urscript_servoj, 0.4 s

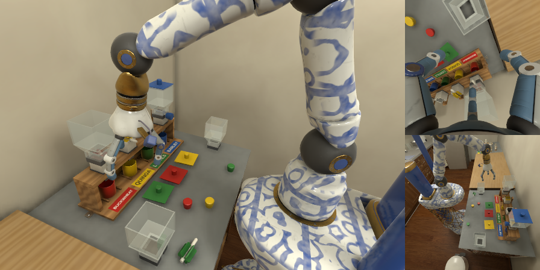R joints -23 17 -4 104 -2 52 -9, 499 146 285, 14 0 -99, 86 49 12, 110, tips 0 -63 147, 55 32 147, -55 32 146. Torso joints 577. Base. Camera 211 476 609, 27 -82 -51, -93 -35 7
servoj([-0.4029, 0.2960, -0.0695, 1.8129, -0.0294, 0.9023, -0.1546])
rq_move(57)
set_thumb([0.000, -0.063, 0.147])
set_index([0.055, 0.032, 0.147])
set_middle([-0.055, 0.032, 0.146])
set_torso([0.577])
set_base([0.000, 0.000, 0.0000])

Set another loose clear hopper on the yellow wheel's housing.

servoj([-0.5157, 0.2849, -0.1043, 1.9766, -0.0328, 0.7529, 0.2416])
set_index([0.054, 0.032, 0.147])
set_middle([-0.054, 0.032, 0.146])
set_base([0.000, 0.000, -0.0005])
